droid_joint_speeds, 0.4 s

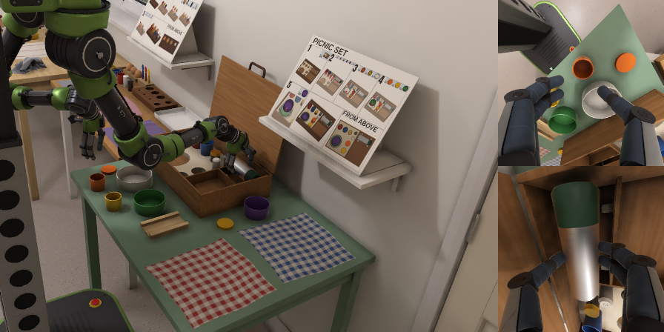R joints -21 22 67 -27 -38 -147, 698 -26 95, 29 1 -96, -96 -4 -29, 46, tips 0 -31 145, 12 32 147, -12 32 147. L joints -48 -43 143 -40 -100 -94, 208 186 159, 0 0 -100, 70 71 0, 50, tips 0 34 145, 12 -33 146, -12 -33 146. Torso joints 678. Base. Camera -219 -1369 1027, 50 71 -49, 84 -53 9

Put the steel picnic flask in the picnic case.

[0.00, 0.01, -0.08, -0.04, 0.06, 0.05, 0.75, 0.000, 0.000, 0.000, 0.000, 0.000, 0.000, 0.000, 0.000, 0.000, 0.00, 0.00, 0.00, 0.00, 0.00, 0.00, 0.60, 0.000, 0.000, 0.000, 0.000, 0.000, 0.000, 0.000, 0.000, 0.000, 0.000, 0.000, 0.000, 0.000]
